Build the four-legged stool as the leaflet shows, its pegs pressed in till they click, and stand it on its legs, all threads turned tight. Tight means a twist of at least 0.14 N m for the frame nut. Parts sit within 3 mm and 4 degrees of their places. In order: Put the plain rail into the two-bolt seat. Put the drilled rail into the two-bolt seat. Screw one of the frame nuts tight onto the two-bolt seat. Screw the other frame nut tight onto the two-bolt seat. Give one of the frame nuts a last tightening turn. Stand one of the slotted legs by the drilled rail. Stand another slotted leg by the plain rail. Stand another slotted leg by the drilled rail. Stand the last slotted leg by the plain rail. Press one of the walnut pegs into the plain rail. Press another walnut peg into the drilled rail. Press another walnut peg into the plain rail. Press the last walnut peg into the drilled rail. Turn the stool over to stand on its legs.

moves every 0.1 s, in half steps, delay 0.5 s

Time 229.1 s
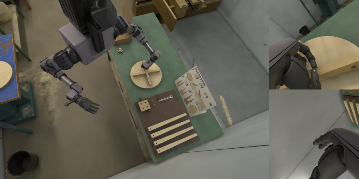C566 R434759334549417472568556453096t515488623i526605624m505606625r484606622l460602603e343772422 L546871484500600500591500542001t517465608i522441610m505456565r488459557l473462553e512776520

hold
hold
Lt503489495i499510494
Lt499500500i500501500
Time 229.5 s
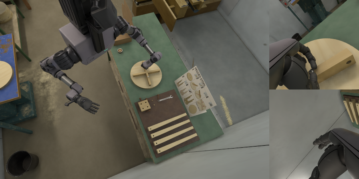C566 R434759335549417472568556453096t515488623i526605624m505606625r484606622l460602603e343772422 L546871485499600501596500529000t514464608i522443609m505455563r488458556l472461551e512779517

Lt500501500i500499500
Lt500501500
Lt500501500i500498500
Lt499502500i500498500
Lt499505500i500495500
hold
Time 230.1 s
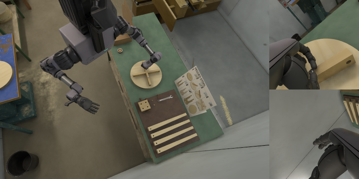C566 R434759335549417472568556453096t515488623i526605624m505606625r484606622l460602603e343772422 L546871484499600501596500528001t514465608i522443609m505455562r488457555l472460551e511779517

hold
Lt501500500m500501504r500502504l500501503
L501498501500486500500m500501506r500503506l500501504
L501496501500464500500t502499500r500502508l500501504
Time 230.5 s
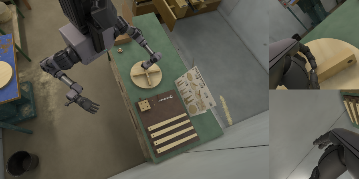C566 R434759335549417472568556453096t515488623i526605624m505606625r484606622l460602603e343772422 L546872484499600501596500528004t514467608i522441609m505455562r488457555l472460551e511779517

L503496503500436500500m500500506l500501505
L504502501499410499500m500500505r500500504l500501504
L503504503499418499500m500501505l500501504
L500500503500458500500r500500502
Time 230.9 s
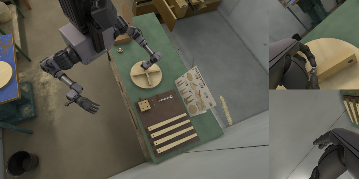C566 R434759334549417472568556453096t515488623i526605624m505606625r484606622l460602603e343772422 L546872483499600500596500529009t514470608i522437609m505455564r488458557l472461552e511779516

L501500499499488499500t501500501i500501500
hold
hold
L500502500500500500500t500497500
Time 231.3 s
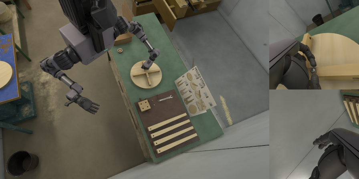C566 R434759335549417473568556453096t515488623i526605624m505606625r484606622l460602603e343772422 L546872484500600501568500573008t515469608i522437609m505456572r489460565l473462558e512772525

Lt500496500i500499500
Li500499500
hold
Lt500498500
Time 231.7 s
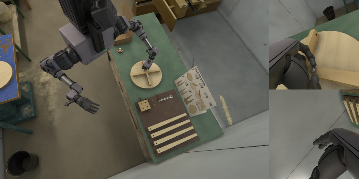C566 R434759335549417472568556453096t515488623i526605624m505606625r484606622l460602603e343772422 L547871484500600500560500580007t516469608i522437609m505457574r489460566l473462559e512768529

hold
Lt500498500
hold
Lt500498501
Lt500503500
Lt500495497i499507497m500500499r500500499l500500499
Lt502487492i499515492m500500497r500500497l500500497
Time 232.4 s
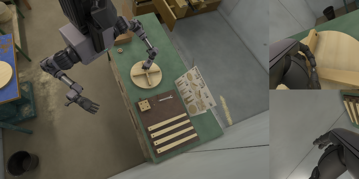C566 R434759335549417472568556453096t515488623i526605624m505606625r484606622l460602603e343772422 L546872484500600500560500580002t516464608i522437609m505457574r489460566l473462559e512769529

L500500500t503480489i499519489
Lt503482490m500500497r500500497
L500500500500510500500t503481489m500500497r500500497l500500498
L499500499500526500500i499518489m500500497l500500498
L497500497500534500500t504481489m500500497r500500497l500500498
L497500497500532500500i499518488m500500497l500499498
L496502499501528501500m500500497r500499497l500499498
